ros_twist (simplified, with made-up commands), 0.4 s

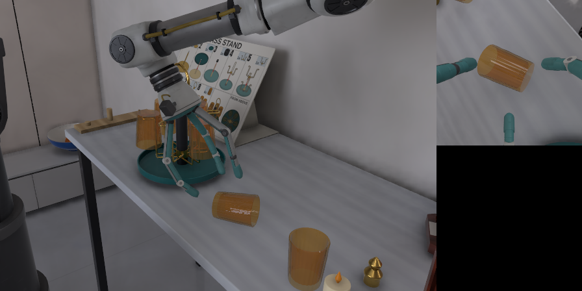R 366 -204 91, -2 -50 -86, 22 84 -50, 94, tips 0 -54 200, 46 27 199, -46 26 200. Base. Camera -291 -473 482, 84 34 -41, 38 -92 1

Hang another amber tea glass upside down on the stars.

twist: {linear: {x: 0.003, y: 0.024, z: -0.033}, angular: {x: -0.66, y: 0.23, z: 0.26}}
gripper: {position: 0.094}
thumb: {thumb_x: 0.000, thumb_y: 0.000, thumb_z: 0.000}
index: {index_x: 0.000, index_y: 0.000, index_z: 0.000}
middle: {middle_x: 0.000, middle_y: 0.000, middle_z: 0.000}
cmd_vel: {linear: {x: 0.000, y: 0.000}, angular: {z: 0.000}}
